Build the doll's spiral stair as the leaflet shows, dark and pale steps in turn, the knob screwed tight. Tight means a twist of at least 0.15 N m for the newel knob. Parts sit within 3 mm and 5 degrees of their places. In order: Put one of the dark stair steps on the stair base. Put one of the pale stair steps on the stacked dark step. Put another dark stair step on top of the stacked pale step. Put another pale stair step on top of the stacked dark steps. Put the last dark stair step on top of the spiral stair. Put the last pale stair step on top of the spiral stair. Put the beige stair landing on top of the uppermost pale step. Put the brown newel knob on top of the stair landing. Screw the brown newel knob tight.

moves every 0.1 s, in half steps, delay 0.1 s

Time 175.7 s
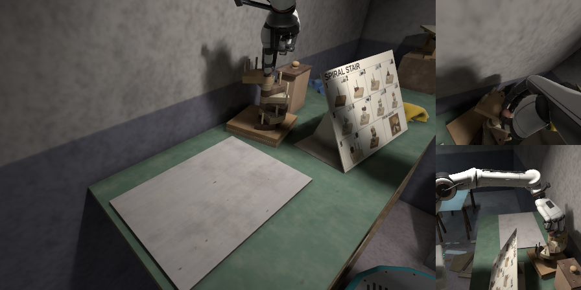C535 R547568461498600500531501595018t522548676i534587677m509587677r486561579l469560572e631496370

R500500500499552496500t500499500i500501500m499501500
R502500499500528497500i500502500m500501500
R502502499499510498500t501499500i500503500m500502499
Rt501498500i500503500m500502500
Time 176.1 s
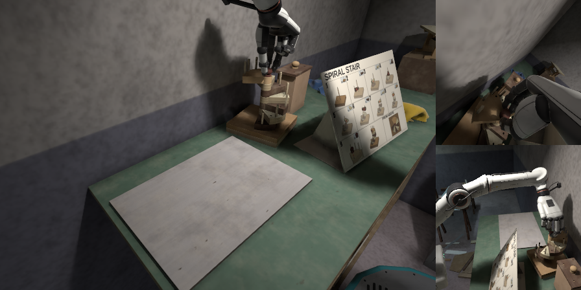C535 R546568461499600501559500581022t521546676i534589678m508589678r486561579l469560572e619510375

Rt500493500i500505500m500505500r500499502l500499502
Rm500506500r500496505l501496504
Rm501504500r500497508l500498506
Rt500498500m501501500r500499505l501497505
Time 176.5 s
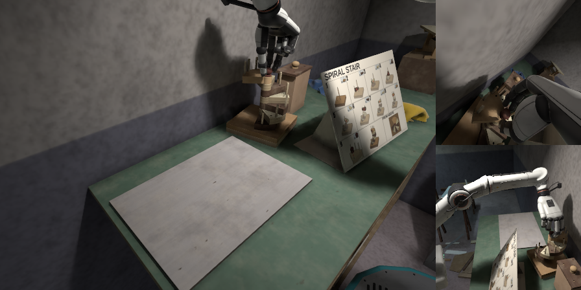C535 R546569461499600500559500581033t521540676i534594678m508594677r486559582l469558574e619511376

Rt500499501r500500503l501499507
R504500499t500499501r500500503l501499506
Rl500501504
Rr500500503l501500502
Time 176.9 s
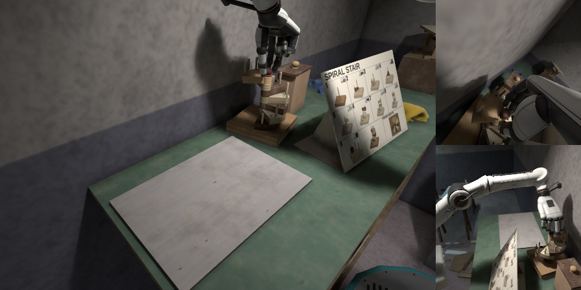C535 R547569461500600500559500581036t521538677i534595678m509595677r486557589l469555583e619511376

Rr500500503
Rr500500503
Rr500500503
R503498500500484500500
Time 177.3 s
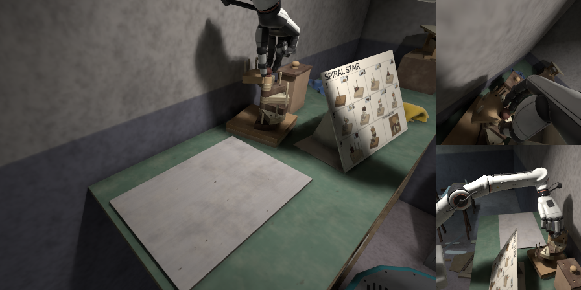C535 R547569461500600500559500581036t521538677i534595678m509595677r486557593l470555584e619511376

R503496500500462500500
R505494496500442500500
R505494496501430502500
R505494496500424503500
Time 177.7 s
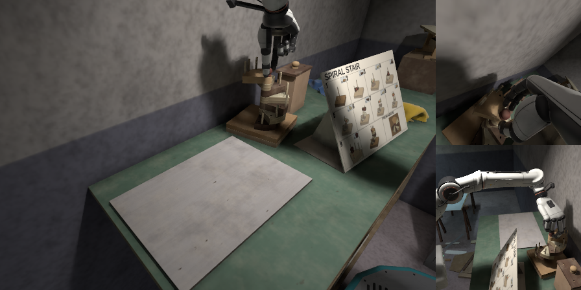C535 R547569461501600499530500595036t521538677i534595678m509595677r486557594l470555584e626501372

R506496498500416503500
R506496498500416503500
R504496499500424506500
R503496500500434506500
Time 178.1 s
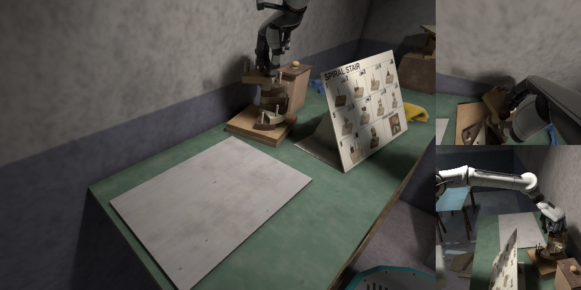C535 R547569461502600500477501597036t521538677i534595678m509595677r486557594l470555584e640489368

R506496500500440506500
R506496500498446504500
R504496502498450504500
R503498500498450504500
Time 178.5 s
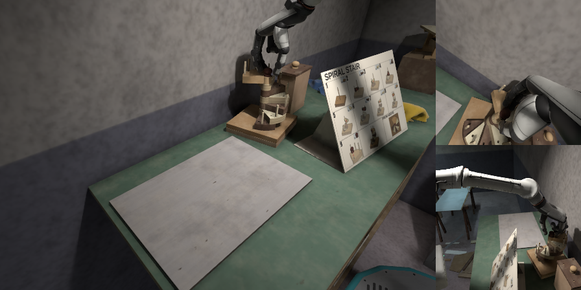C535 R547568461501600500432501573036t521538677i534595678m509595677r486557594l470555584e646486369

R503498500500450503500
R503498500500448503500
R501496502497446503500
R501498502497442503500t500501500
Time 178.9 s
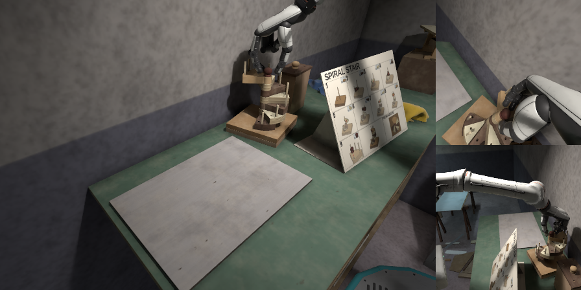C535 R547568461501600501412500547036t521538677i534595678m509595677r486557594l470555584e647488374

R501498502497436503500t500505500i500495501m500495501
R500498500497430503500t500505500i500491501m500490501
R501498502496430501500t500505500i499495500m500495500
R502500499496434501500t500505500i499495499m500495499
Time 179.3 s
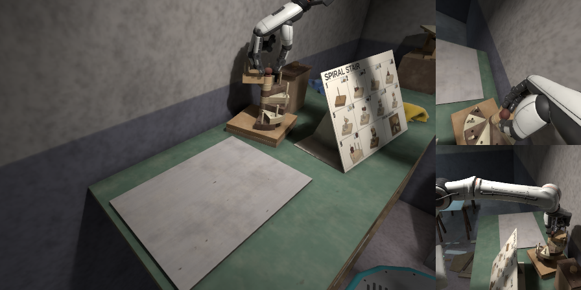C535 R547568462500600502400500494025t521543677i534589679m509589679r486557594l470555584e644496384

R503502497496450501500t500502499i499496499
R502502499497476500500t501510497i499491498m499493498r500500497l500500498
R503502497497506500500t502520493i498488496m499490496r500500496l501500496
R503502497497536500500t502523493i498487496m499489496r500500496
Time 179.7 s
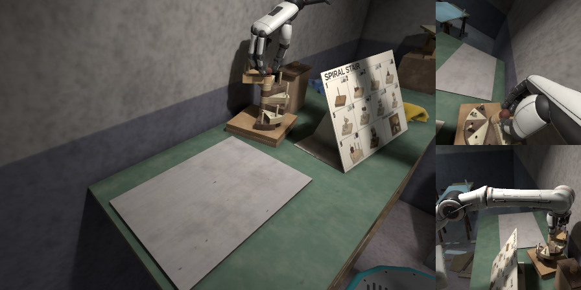C535 R547568462500600501406500467021t522545676i534587678m509586678r486557592l470555583e638508394

R505502496499556498500t502521493m500490496r500500496l501501496
R505502496502566499500t502520494r500500496l501501496
R505502496503572500500t502519494i498489496m500491496r500500496
R506502495503570500500t502518495i498489497r500501496l500501497
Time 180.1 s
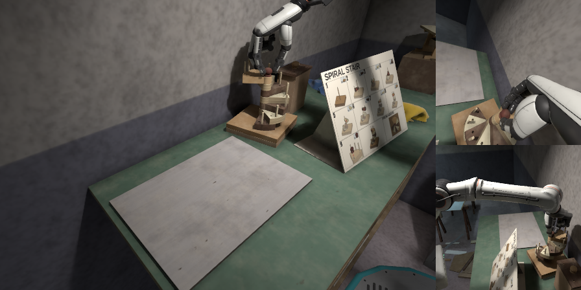C535 R547568462500600499400500508019t521546676i534586678m509586678r486557587l470556578e643497385

R505502493502564499500t502517495r499501496l500501497
R503502495502558499500r499501496l500501497
R503504495502554499500t502516495r499501497l500501497
R503502495503552497500t503515496i498490497m500491497l500501498
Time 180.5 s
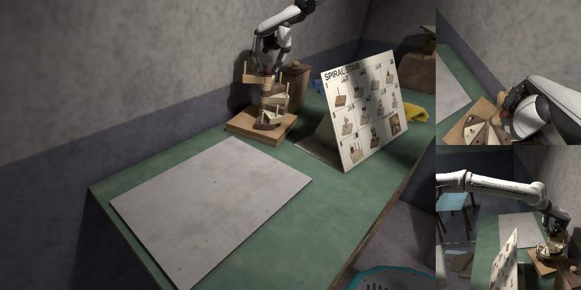C535 R547568462499600499412500548019t521546676i534587678m509587678r486558583l470558575e647488374

R503502495503550497500r500502498l500501499
R503502495502550499500t502514496l500501499
R503504495500552497500m499492497r500502499
R502502493502556496500t502513496i499490497r499502499
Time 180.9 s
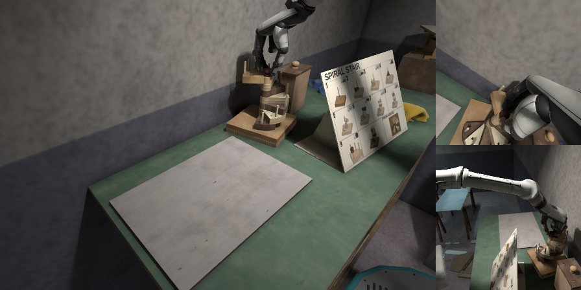C535 R547568462499600499437500577020t521546676i534587679m509587678r486559580l469559573e647486369

R500502494502560496500
R502502496500568497500
R502502496500580497500
R499502496502584496500
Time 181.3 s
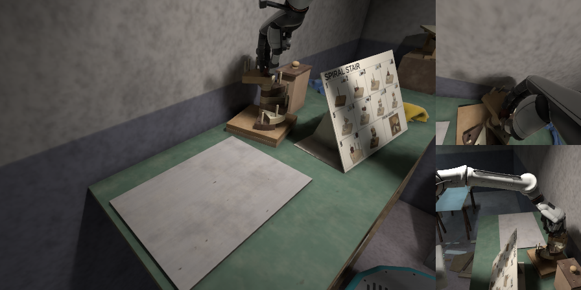C535 R547568461498600499478500597019t521546676i535587678m509587678r485561579l469559572e641488367

R497502497502582496500
R499502498500578497500t502508498i498494498m500496498
R499500498499566496500t501502500i500499500m500499500
R499500498497552497500t501500500i500502500m500501500
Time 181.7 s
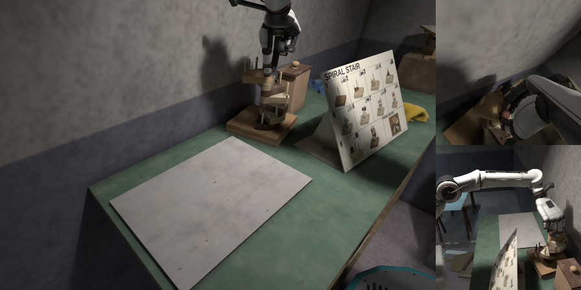C535 R547569461498600501543500590020t519545676i534586678m508586678r485561579l469559572e627500371

R500502497499530498500t502499500i500503500m500501500
R503502497499506498500t501499500i500503500m500501499
R503500497499474498500t501498500i500503500m500502500
R503496497499450498500t500494500i500507500m500506500r500499502l500499502
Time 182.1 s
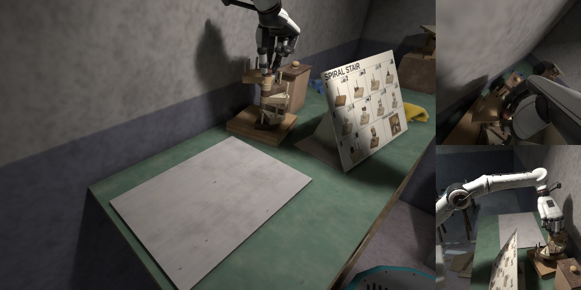C535 R546569461500600500556500583025t520543676i535589678m508589678r485561579l469559572e619510375

R505494496500436500500t501493500m500507500r501495505l501496504
R505496496500430503500t501496500i499504500m500505500r500499507l501499506
R506496498500422503500m500501500r500499505l501499504
R506496498500416503500r500500503l501499508
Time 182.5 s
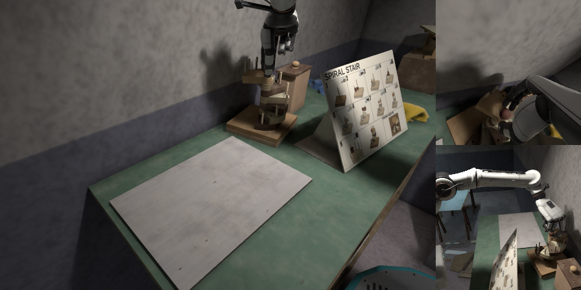C535 R547569461501600499510501599037t521537676i534595678m508596678r486558586l469557577e631495370

R506496498500420503500r500500503
R504496499500428506500r500500503l501499504
R503494500500436506500r500500503l501500502
R504496502500444506500r500500503
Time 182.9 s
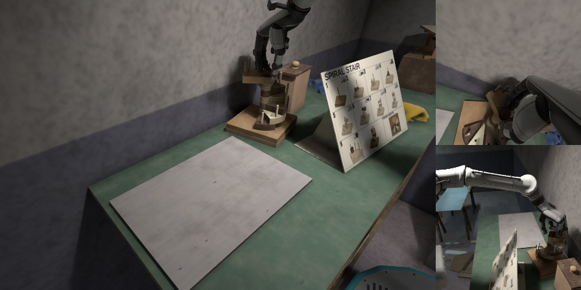C535 R547569461502600500454501589037t521537676i534596678m508596678r486558590l470555584e643487368

R504496502498448504500r500500503
R506498500500450503500
R503496500500450503500r500499502
R503498500497450503500
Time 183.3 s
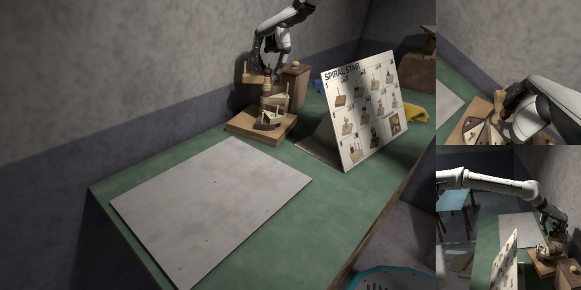C535 R547568461501600501423501564037t521537676i534596678m508596678r486558593l470555585e647486370

R501498502497446503500
R501498502498444504500
R503498500497442503500
R503498500497436503500
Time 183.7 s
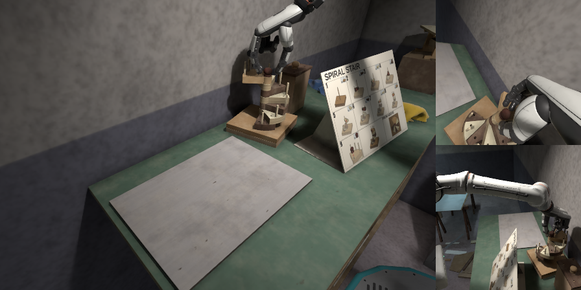C535 R548568461501600501404500527037t521537676i534596678m508596678r486557594l470555585e647490377

R501498502497430503500
R501498502496430501500
R501500502496436501500
R502502499497460500500
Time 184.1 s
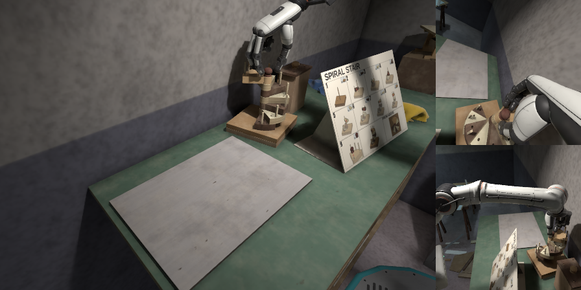C535 R547568462500600501403500477037t521537676i534596678m508596678r486557594l470555585e642501389

R500502497
hold
hold
hold
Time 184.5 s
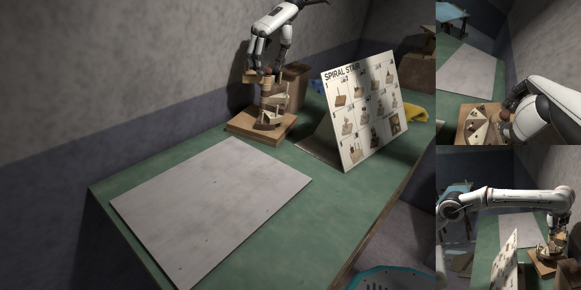C535 R547569462500600501406500466037t521537676i534596678m508596678r486557594l470555585e638509394

Rt500501500i500497500m500498500
Rt500507500i500491500m500492500
Rt500511501i500487500m500488500
Rt500510501i500487500m500488500
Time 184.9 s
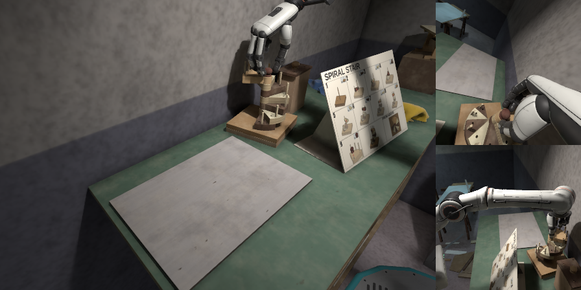C535 R547569462500600500406500466027t521541676i534590679m508590678r486557594l470555585e638509395

Rt500503500i500497499m500499500
Rt501513495i498492496m500495496r500500498l500500498
R504502499t503529489i497486494m500488493r500500496l500500496
Rt505540483i496478492m499481491r500500496l501500496
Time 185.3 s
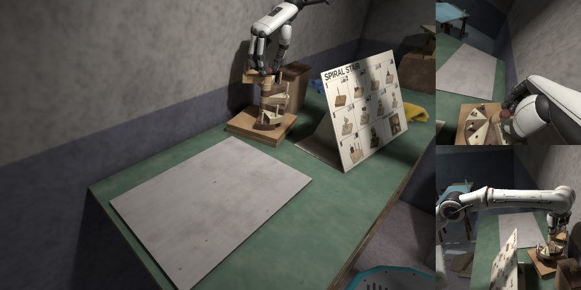C535 R547569462500600500406500466021t521545677i534586678m509587678r486557593l470555584e638509395

Rr500500496l501501496
Rt505539484i495477491m499480491r500500496l501501496
Rr500501496
Rr500501496l501501497
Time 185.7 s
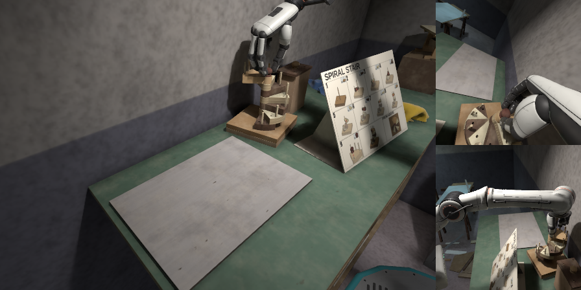C535 R547569462500600500406500466018t521547676i534586678m508586678r486557587l470556578e638509395

Rr500501496l500501497
hold
Rr499501497l500501497
R502500499498510501500
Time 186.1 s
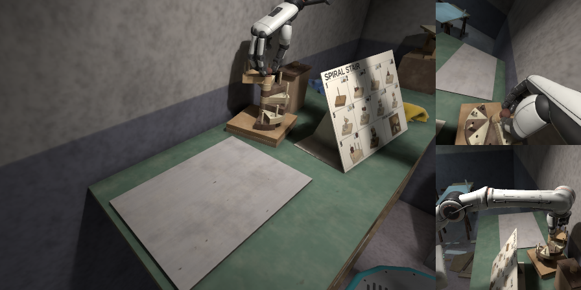C535 R547569462500600500406500466018t521547676i534586678m508586678r486558583l470558575e638509395

R503500497498534501500i496476491r499502498l500501498
R503500497500554500500
R502502496503568500500
R503502497503572500500r500502499l500501499
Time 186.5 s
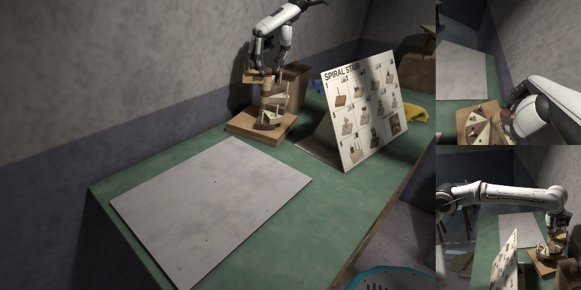C535 R547569462501600499400501494018t520546676i534586678m509587678r486559580l469559573e642501389

R505502496503570500500
R505502496503564500500
R505502496503558500500
R503502497503554500500t509538484m499478490
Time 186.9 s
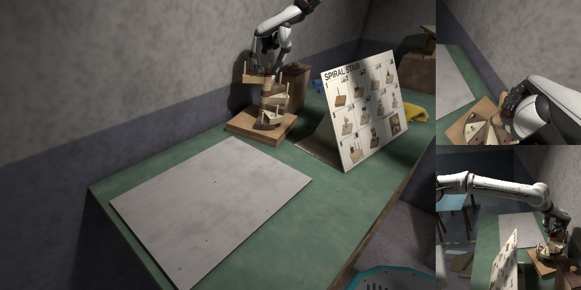C535 R547569461500600499408501538018t519547676i534585678m509587678r486561580l469560572e646490377

R503502497503552500500
R503502497504552499500
R503500497503552497500
R504502499502552499500
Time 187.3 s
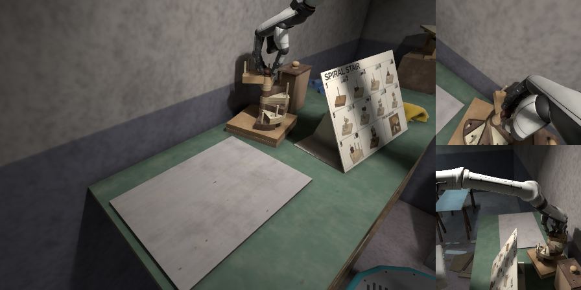C535 R547569461499600499433500574018t519547676i534585678m509588678r486561580l469560572e647486370

R504502499502558499500
R503502497502564499500t511538484i496478492
R503502497502572499500
R503500497502580496500
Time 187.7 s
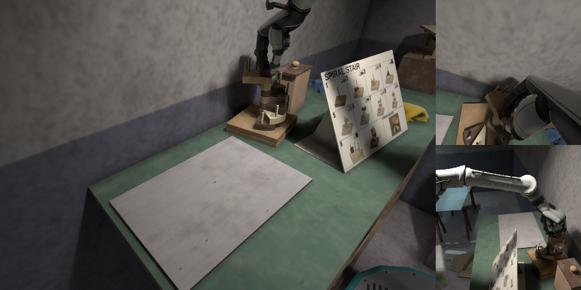C535 R547569461499600499471500596018t518547676i535584678m509588678r486561580l469560572e643487367

R502500499502580496500
R502500499502564496500
R502500499500546497500t515537484i494479491m499477489
R503500500500540497500
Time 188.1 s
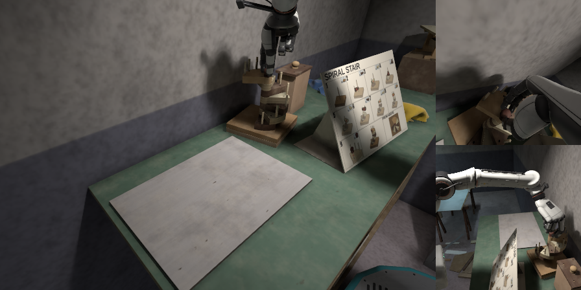C535 R547569461499600500521500598016t515548675i536583678m509588678r486561580l469560572e632494369

R503498500500540497500t517537484
R503498500499540498500
R503498500500534500500t518538484
R502500499500520500500
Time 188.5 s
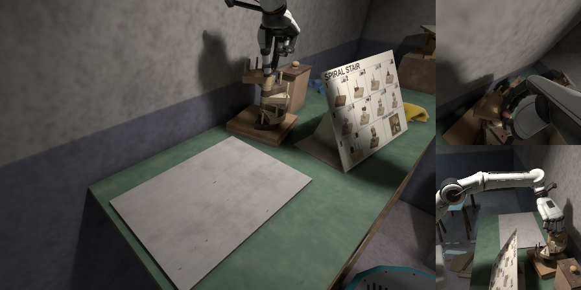C535 R546569461500600500544500590016t515548675i536583678m509588678r486561580l469560572e624503373

Rt520538484m498476489
hold
hold
R506498498t509533488i494482493m500478490
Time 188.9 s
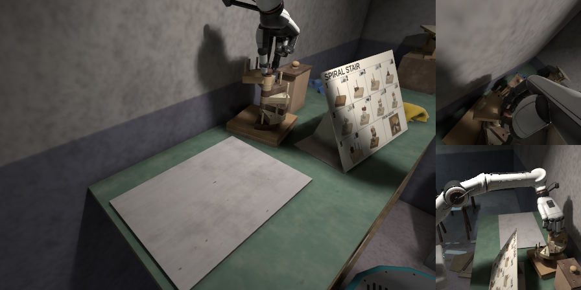C535 R546569461499600500551500586016t524548675i536582678m508588678r486561580l469560572e622507374

R507498496t503515495i497492497m500490496
Rt489488504i502503501m500502501
R502500493500498500500t488479506i503506501m500510503
R502500493499480498500t488479506i502505501m500510503
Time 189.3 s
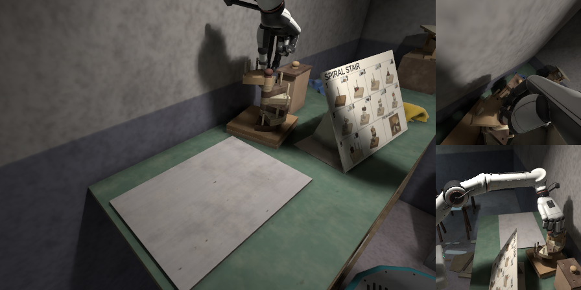C535 R547568462499600500552500586000t537565670i535581677m508584677r486561580l469560572e622506374

R504504489499458498500t488482505i501504500m500505501
R505506488499444498500t488482504i500505500m500505500
R507510489498440501500t486486506i498498501m501495499r500496514l502496513
R505512490498460501500t488493506m501489499
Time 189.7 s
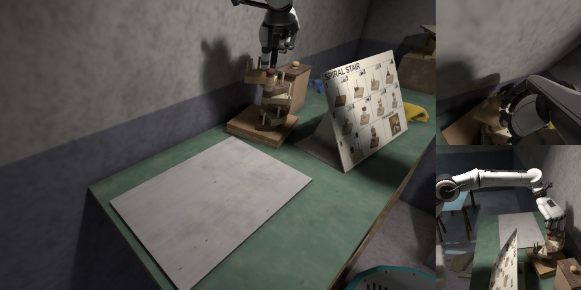C535 R547567462500600501522499597010t532559671i536587677m508592679r486561580l469559572e629498371

Rt490495505i498495500m501488499
Rt490491504i499495500m500495500l500500502
Ri499498500
Rt491495501i499494498m500497498r500500499l500500499
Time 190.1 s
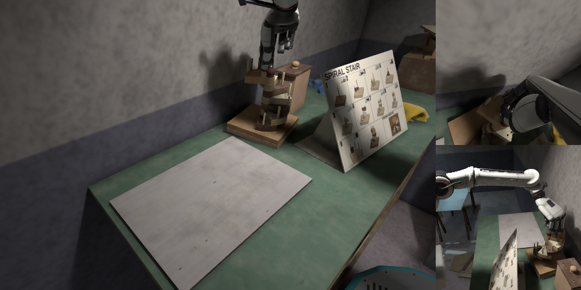C535 R546567461499600501511499599000t531563673i534581679m509581678r486557594l470556585e633493369

Rt492506498i498490496m500492496r500500496l500500496
Rt493512495i498487495m499489495r500500496l501501496
Rr500500496l501501496
Rm499491496r500500496l501501496
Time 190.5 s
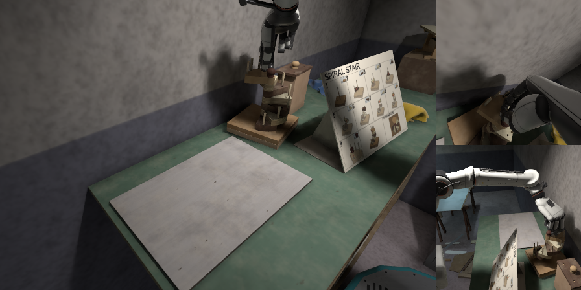C535 R546567461499600501511499599000t531564672i534579678m509579677r486557590l470556581e634493369

Rt493508497i498490496m500494498r500501496
R507512496499510498500t493507498i498490497m500495499r500501496l500501497
R507512496499524498500t492502500i498493498m500498500r500501496l500501497
R506512495499532498500t492500500i498494498m500499500l500501497
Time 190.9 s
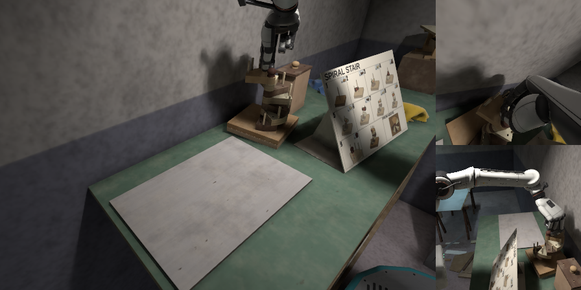C535 R547567462499600501516500599000t531563673i534579678m509576676r486558585l470558577e633494369

R505512493499536498500r499502498
R503512495499536498500t493502499i499493498m500497499r499502498
R503510495499536498500l500501499
R503510495497536497500r500502498l500501498
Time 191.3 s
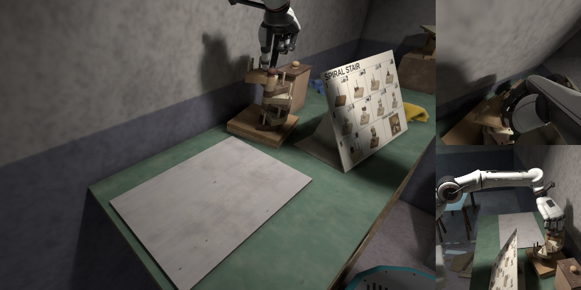C535 R547568462499600501541499591000t529562673i533578678m509578677r486559582l469558574e626500372

R502510493497534497500r500502498
R502510493497522500500t494502500i499495498
R502508490497508500500m499495498
Rt494501500
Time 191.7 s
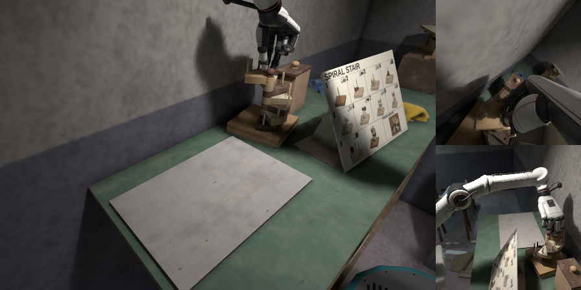C535 R547568462499600501559500581000t528561674i534577678m510580677r486561580l469559572e619510376

R502508490i499496499
Rt494499500m499495499
Ri499496499
Rt494497501i499497499m500496499
R499508493l501500501
Rt493496501r500499501l501499501
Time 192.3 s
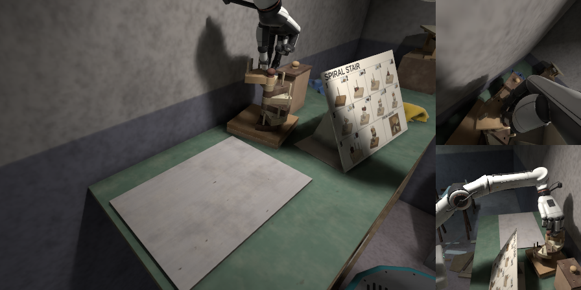C535 R547568462499600501559500581000t528561674i533578678m509581678r486561580l469559572e619511376

R499506496i500498499r500499502l501499502
R499504496t493495501m499497499r500499503l501499502
R497504497l501499503
R497502497t494497501i500497499m500496499
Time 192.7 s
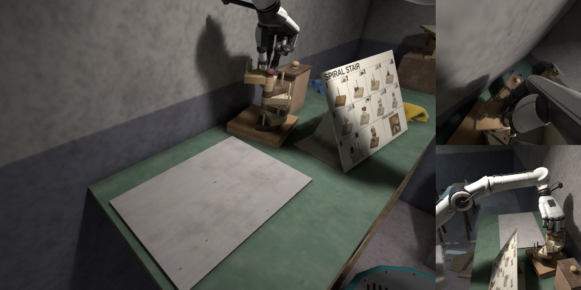C535 R546568463500600500559500581000t528561674i533578678m509581678r486560582l469558574e618513377

R499500498t494500500i499497499m500495498r500500499l500500499
R498498501i499496499r500501498l500501498
R500488500500500500500r500501497l500501498
R502474499i500497499l500501498
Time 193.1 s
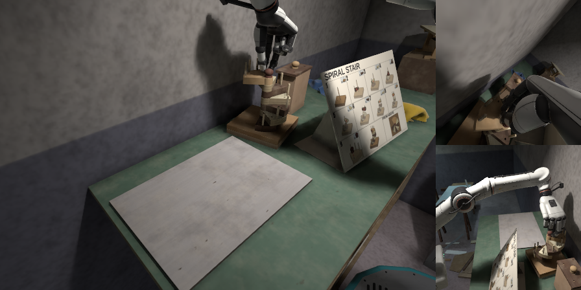C535 R545568464500600500559500581000t528560674i533577678m509580678r486560582l469558574e617515378

R505456496504500505500t496500500i500498499m500497499
R509442492508500509500t496499500i500499499l501500500
R521444482510500512500t499493501i500505500m500506501r500499502l501499502
R532458473510500512500t499484502i501513501m500515501r500499505l501497507
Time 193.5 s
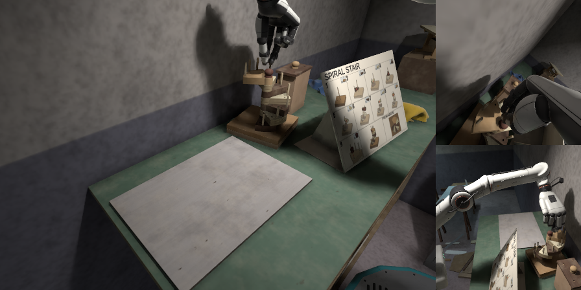C535 R545562463498600502559500581000t523559675i533575677m509576677r486561580l469559573e619511376

R538464468510500512500t499479502i500520501m500520501r500497511
R543460461512500511500t499483501i500517501
R550458454513500512500t500491500i500510500r500499507l500500502
R557456449513500515500m500502500l500500502
